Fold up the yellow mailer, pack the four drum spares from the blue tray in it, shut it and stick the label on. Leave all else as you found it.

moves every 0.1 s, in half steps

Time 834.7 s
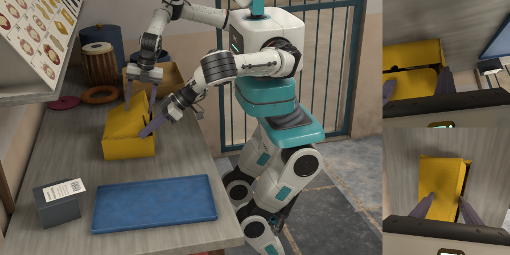C527 R440672616473596497596527509075e474592690 L445679581422562493509501400000e513600522

R505530502
R501522502
hold
hold
hold
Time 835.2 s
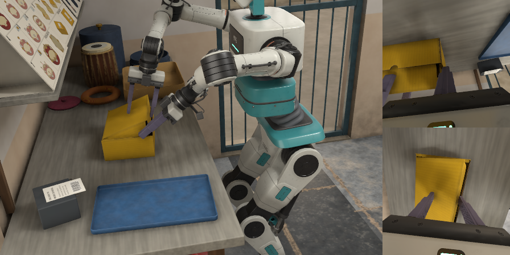C527 R441674616473596497596527509075e473594690 L445679581422562493509501400000e513600522

R513508502
R528512505e503490501
R528518505
R522526502 L503514498
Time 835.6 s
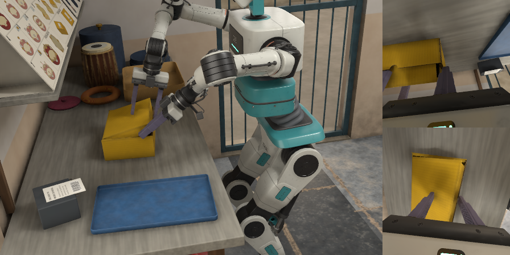C527 R445676617473596497596527509075e474592691 L445679581422562493509501400000e513600522

R512534500 L502496496
R504538500 L504476491
R503530501 L513454474e543488466
R502522499 L521448460e562494451
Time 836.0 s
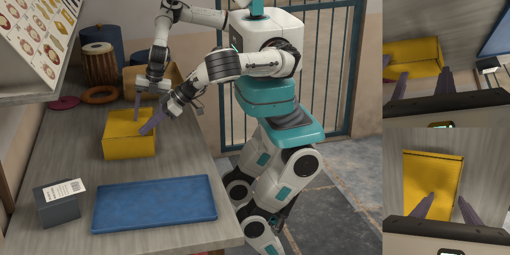C527 R446683617474596497596526509074e473596690 L446674578424564493509500400000e518597518

L514468469
R502510499 L503490489
hold
hold
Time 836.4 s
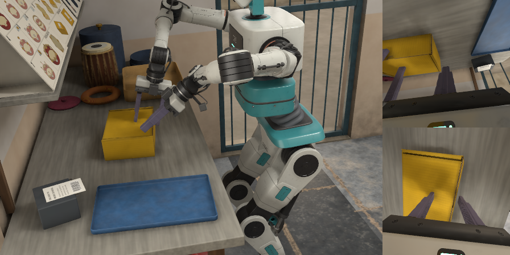C527 R446684617473596497596528509074e473596690 L448669574424564493509500400000e524597514

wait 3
L497502499
hold
hold
L500502500
hold
R501488502 L497496483491508496530e518506487
